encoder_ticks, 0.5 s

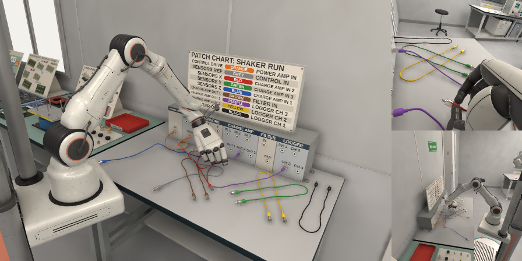R joints -13 37 99 -72 73 142, 667 -48 47, 34 -16 -93, -32 -95 5, 0, tips 24 53 154, 26 80 156, 9 62 90, -14 59 81, -31 59 73. Torso joints 501. Base. Camera -87 -875 705, 54 74 -41, 82 -58 3
1901,2474,3178,1224,2881,3659,0,24,53,154,26,80,156,9,62,90,-14,59,81,-31,59,73,501,0,0,2048

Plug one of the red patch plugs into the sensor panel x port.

1777,2314,3334,1148,2727,3617,0,27,69,146,29,64,147,9,64,89,-14,62,79,-31,59,72,501,0,0,2048
